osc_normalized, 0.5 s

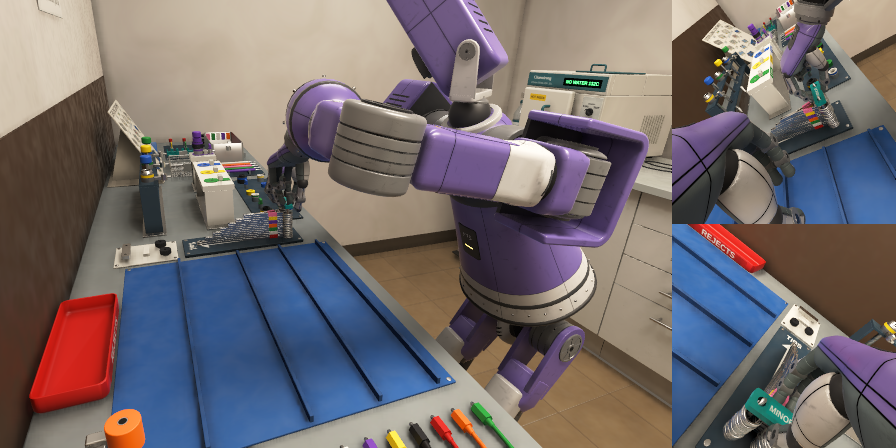R 299 -423 101, -1 -1 -100, 100 4 -1, 17, tips 15 31 124, 23 64 125, 6 63 125, -10 42 56. L 351 -197 177, 0 0 -100, -25 97 0, 31, tips 15 -24 125, 24 -70 126, 7 -70 126, -10 -41 66. Base. Camera 596 607 462, -37 -85 -37, -92 39 3

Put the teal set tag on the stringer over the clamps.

[0.001, 0.000, -0.076, 0.000, 0.000, 0.000, 0.95, 0.000, 0.000, 0.000, 0.000, 0.000, 0.000, 0.000, 0.000, 0.000, 0.000, 0.000, 0.000, 0.000, 0.000, 0.000, 0.000, 0.000, 0.000, 0.34, 0.000, 0.000, 0.000, 0.000, 0.000, 0.000, 0.000, 0.000, 0.000, 0.000, 0.000, 0.000, 0.000, 0.000, 0.000]
